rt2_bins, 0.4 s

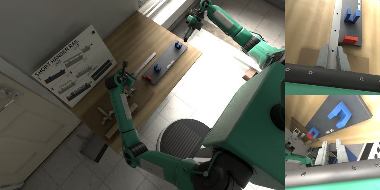R 538 -420 125, 0 71 -71, -55 -59 -59, 17. L 625 -4 106, -1 -72 -70, -100 1 1, 19. Base. Camera 297 324 1006, 22 -27 -94, -77 -63 0

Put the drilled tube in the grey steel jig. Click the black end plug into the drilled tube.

0 135 85 125 124 169 86 255 112 54 127 128 128 128 254 128 128 128
